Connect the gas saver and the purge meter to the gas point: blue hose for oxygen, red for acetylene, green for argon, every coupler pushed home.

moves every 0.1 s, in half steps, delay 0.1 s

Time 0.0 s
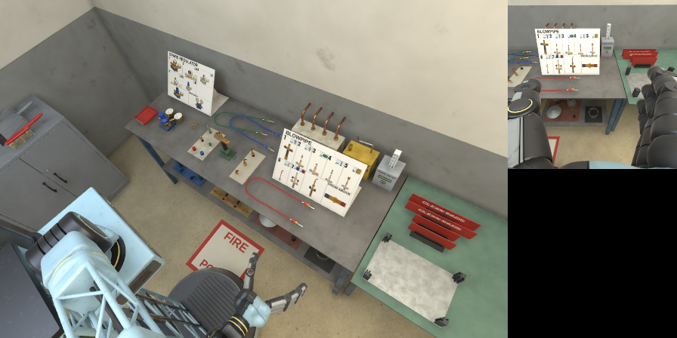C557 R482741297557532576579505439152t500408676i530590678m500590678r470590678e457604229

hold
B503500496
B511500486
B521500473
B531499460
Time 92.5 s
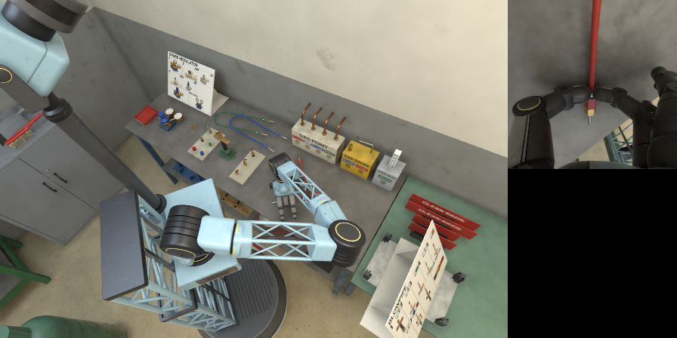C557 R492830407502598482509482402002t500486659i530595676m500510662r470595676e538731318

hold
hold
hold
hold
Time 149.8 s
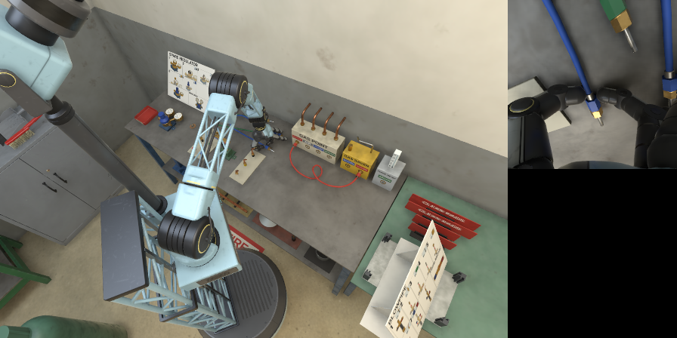C557 R469833499504600502589495546008t500481656i530624658m500512657r470620661e454665437

Rt500518490i500492506m500473481r500493505
Rt500518491i500492506r500493506
Rt500518490i500492506m500472481r500494505
Rt500519490i500492505
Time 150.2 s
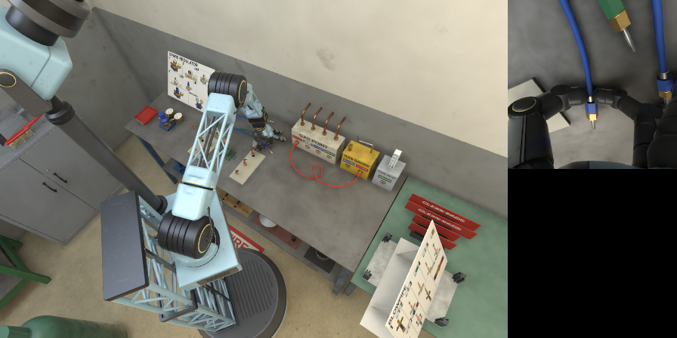C557 R470833499505600503589494546003t500483655i530616663m500510657r470613667e453665438

Ri500492505m500471480r500495503
Rt500519489i500492505m500470479r500496503
Rt500519489i500492505
Rt500520488i500492505
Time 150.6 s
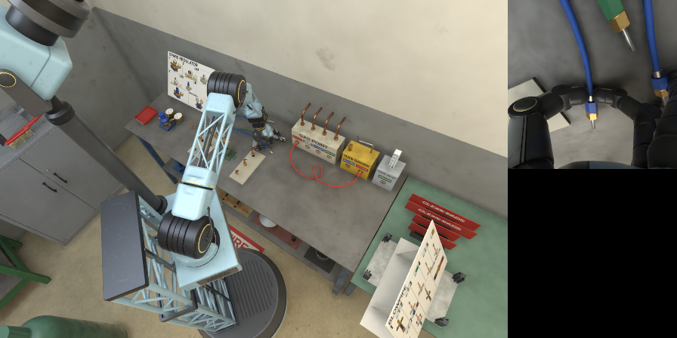C557 R470832499506600503589494546003t500484656i530610667m500510658r470610669e452664438

hold
Ri500492505m500469478
R499494497
R501472498496500502500
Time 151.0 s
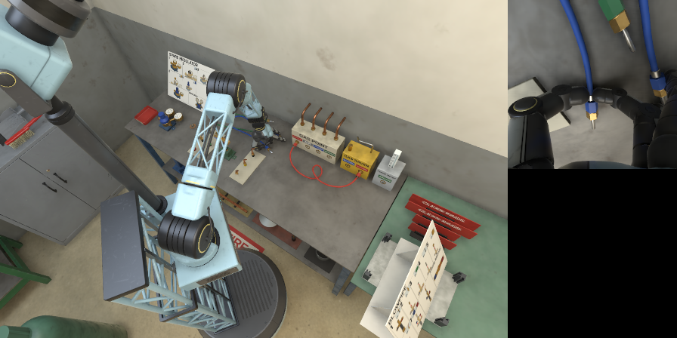C557 R470832499506600503589493546003t500484656i530609669m500510659r470610669e452664437

R503442499493500500500i500492505m500469476
R507412500492500498500t500519489i500491504m500471478r500499500
R507396500489498496500t500517490i500493503m500473481e489434475
R507390500487498495500t500519489i500495502m500470478
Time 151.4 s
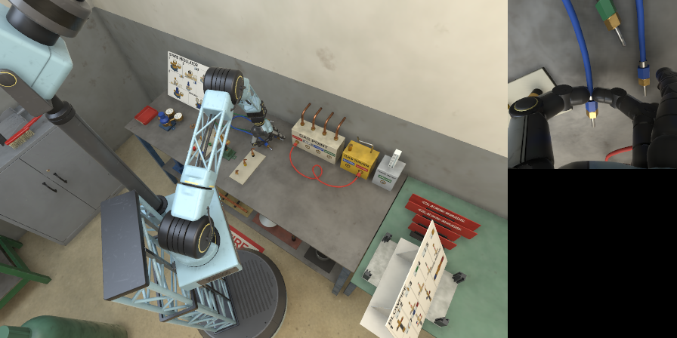C557 R470821499507600500589494546002t500485657i530599674m500509660r470607671e451656435

R510390499487500495500t500521487m500468475
R508390498485500493500m500467474
R509388496486498492500t500521486
R511388497486496492500
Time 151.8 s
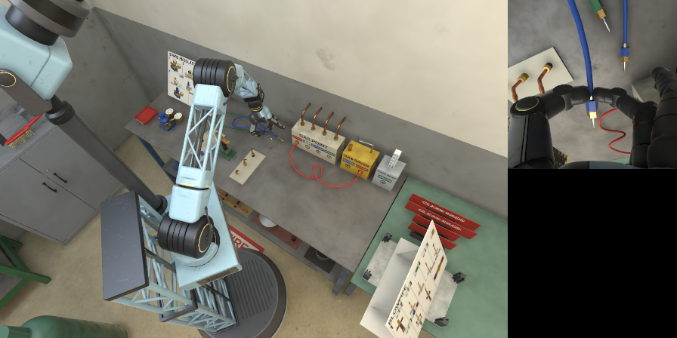C557 R472798498511599491588495547001t500485657i530595676m500510660r470602674e447643429

R509388496486496492500
R510390495485496493500
R511390493485496493500
R512388491486496492500
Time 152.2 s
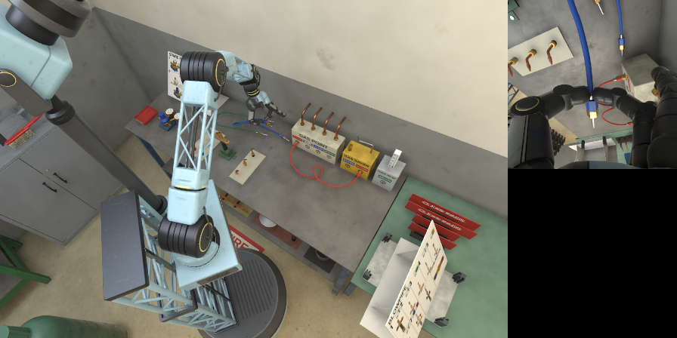C557 R475771497517597482586494551001t500485657i530595676m500510660r470601674e441629422

R511388490486496492500
R509390489486494492500
R511390490487492490500
R511390486487492490500
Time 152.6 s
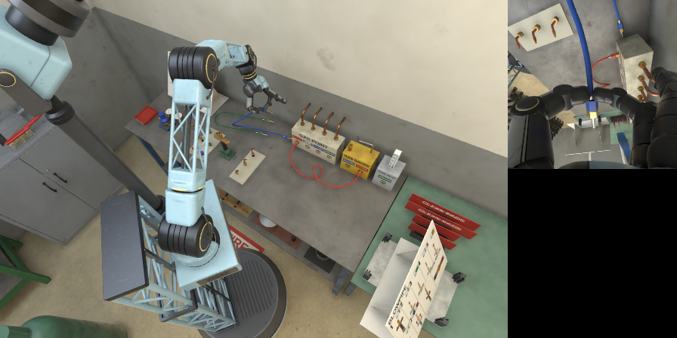C557 R477751495523594475584494554001t500485657i530595676m500510660r470601674e438623417

R512390484486492492500
R511390481486492492500
R512392479489490491500
R511392478489488491500
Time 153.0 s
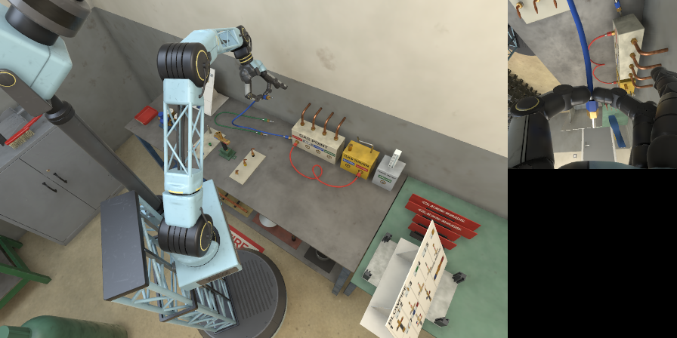C557 R480727492530590469580494560001t500485657i530595676m500510660r470601674e435615411

R511392474489488491500
R512396472491486492500
R512396468491484492500
R511396462492482493500
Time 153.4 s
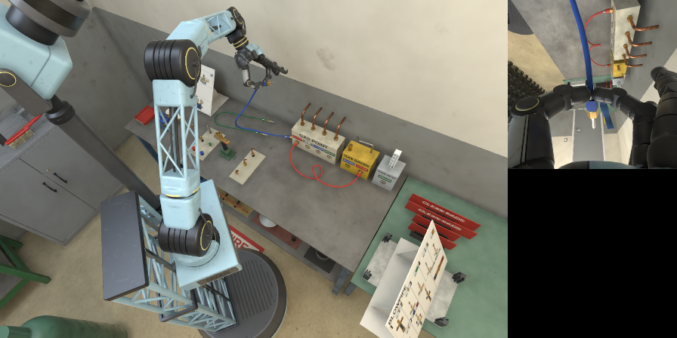C557 R482704487539586467573493568001t500485657i530595676m500510660r470601674e431607403

R512398461493482491500
R512398456493480491500
R512402453494478494500
R515404448496474495500
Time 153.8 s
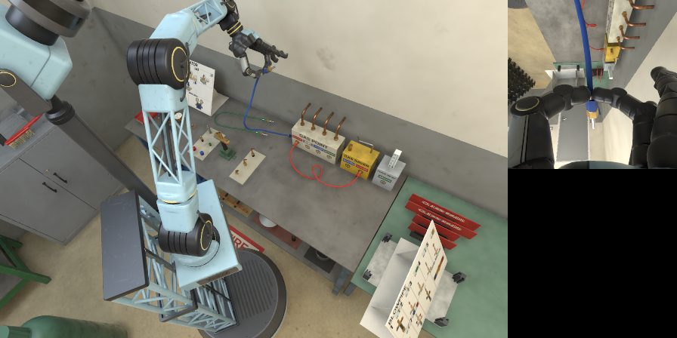C557 R485680477549582470561493579001t500485657i530595676m500510660r470601674e428595385

R515406444497472493500
R514406438499472495500
R514410434498470496500
R519416430499466497500
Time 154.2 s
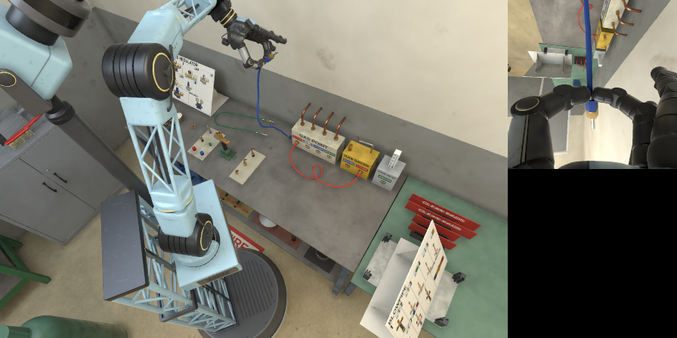C557 R488662467557580478545492589001t500485657i530595676m500510660r470601674e425587370

R521422426499464497500
R519430425500464500500
R519442425500464500500
R522454425501462503500
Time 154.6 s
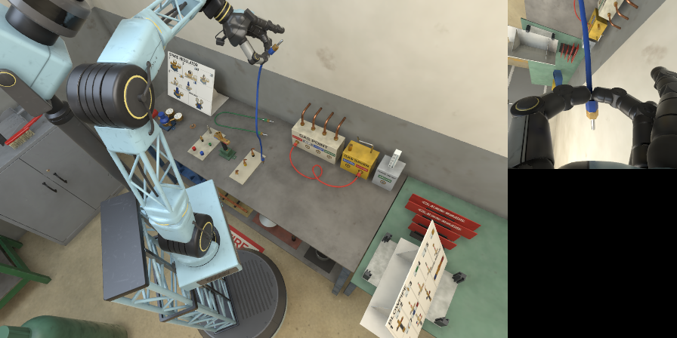C557 R492645452562579494520492598001t500485657i530595676m500510660r470601674e421580344

R524464426501462503500
R525474427501464503500
R526488429500464504500
R529504431500464507500
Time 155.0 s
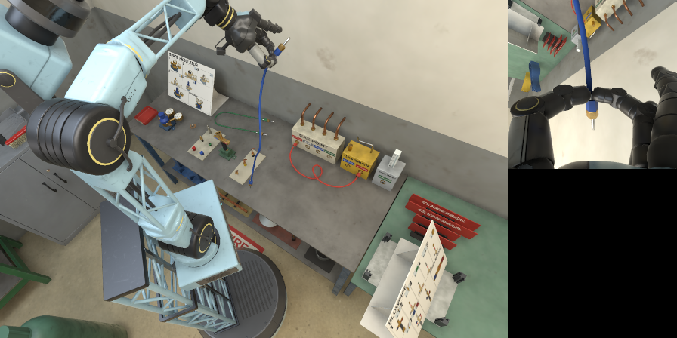C557 R498637435559579513488492599001t500485657i530595676m500510660r470601674e414579314

R534524432500464507500
R538544432499464506500
R539564442499464506500
R540582452499468506500
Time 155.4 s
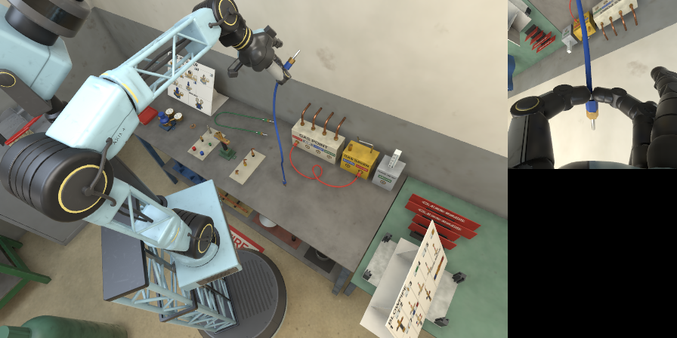C557 R504642422551582526465492593001t500485657i530595676m500510660r470601674e412581303

R540592461499472506500e522506478
R536598470499476506500
R534602478499478506500
R531602484497478505500
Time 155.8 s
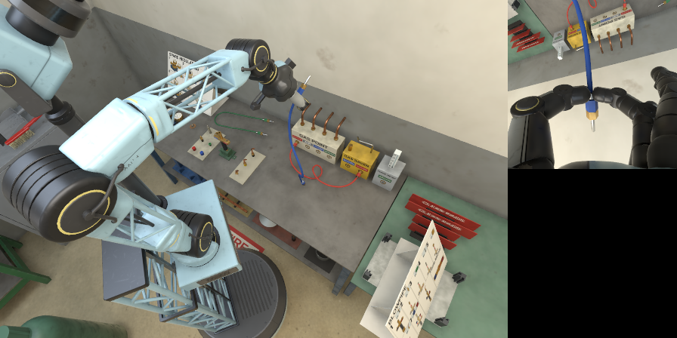C557 R513664413540584536444491582001t500485658i530595676m500510661r470601674e417581299

R529602490497480505500
R527600493498482503500
R525592497498482503500
R519582500498484503500
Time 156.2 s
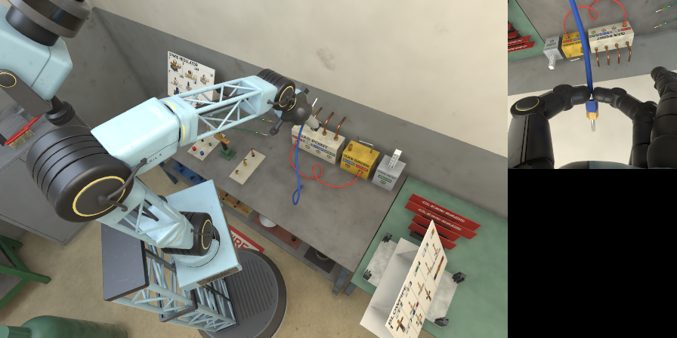C557 R520686411531586540433490573001t500485658i530595676m500510661r470601674e424580309

R516572500498486503500
R513562501499488502500
R511552502499488502500
R508534502
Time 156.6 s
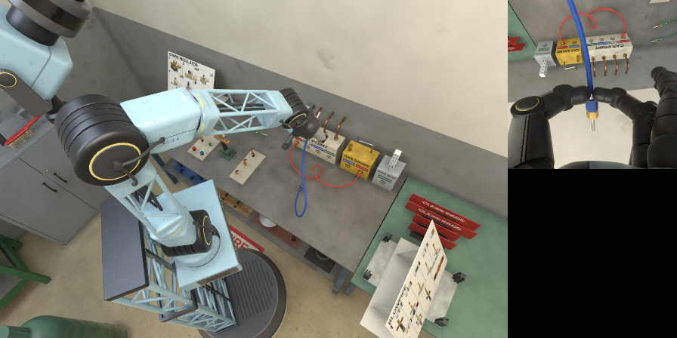C557 R523700411526587541427490567001t500485658i530595676m500510661r470601674e426579321

R504514500500496500500
hold
hold
hold
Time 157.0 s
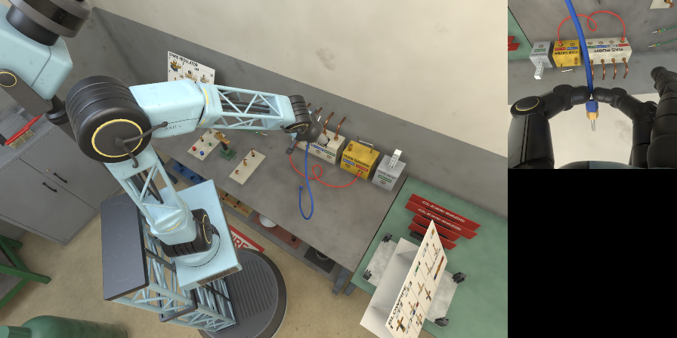C557 R524704410524587542424490564001t500485658i530595676m500510661r470601674e426579330

hold
hold
R500498500
hold
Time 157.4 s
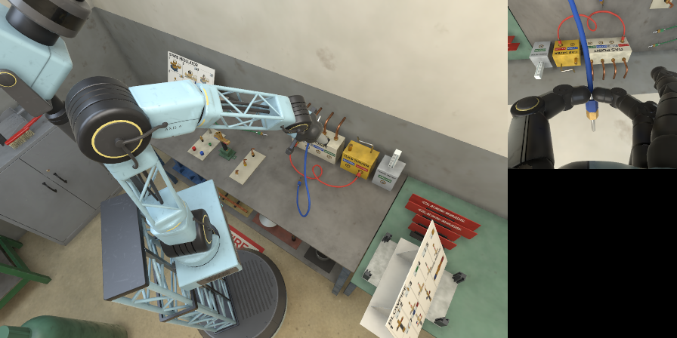C557 R524704411524587542424490564001t500485658i530595676m500510661r470601674e426579330

hold
hold
hold
hold
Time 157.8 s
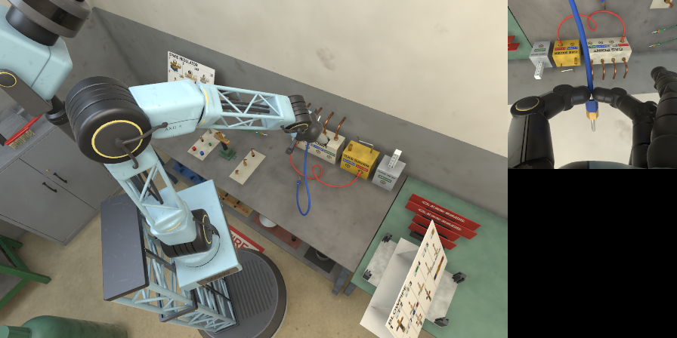C557 R524704411524587542424490564001t500485658i530595676m500510661r470601674e426579330

hold
hold
hold
hold
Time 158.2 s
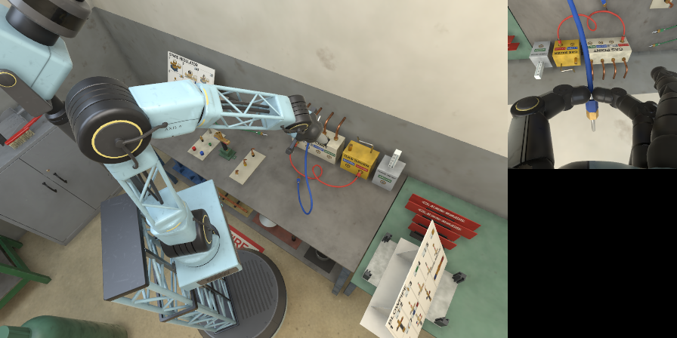C557 R524704411524587542424490564001t500485658i530595676m500510661r470601674e426579330

hold
hold
hold
hold
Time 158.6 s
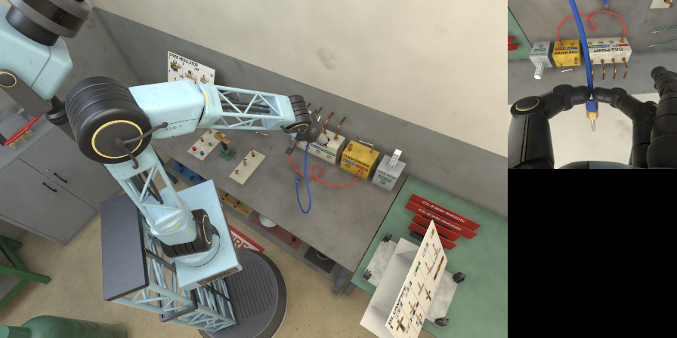C557 R524704411524587542424490564001t500485658i530595676m500510661r470601674e426579330

hold
hold
hold
hold
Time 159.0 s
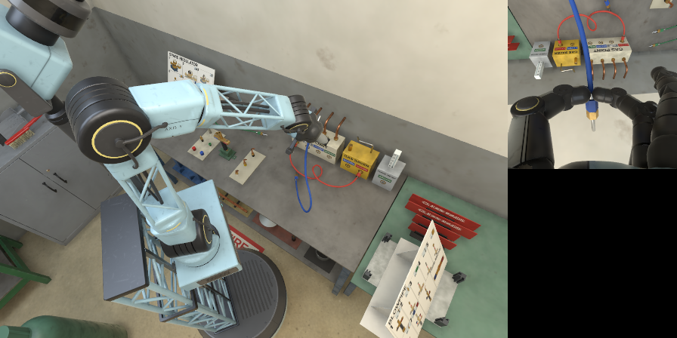C557 R524704411524587542424490564001t500485658i530595676m500510661r470601674e426579330

hold
hold
hold
hold
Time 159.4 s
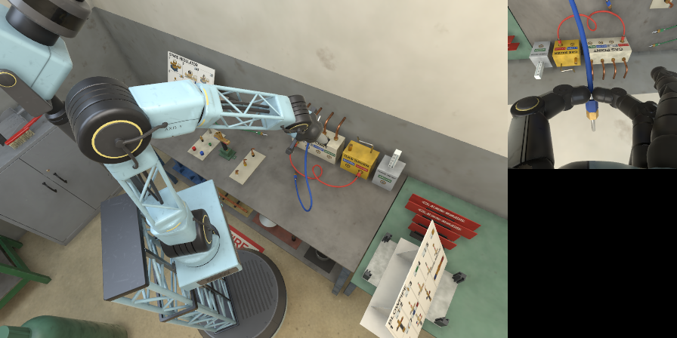C557 R524704411524587542424490564001t500485658i530595676m500510661r470601674e426579330

hold
hold
hold
R491524495500496500500
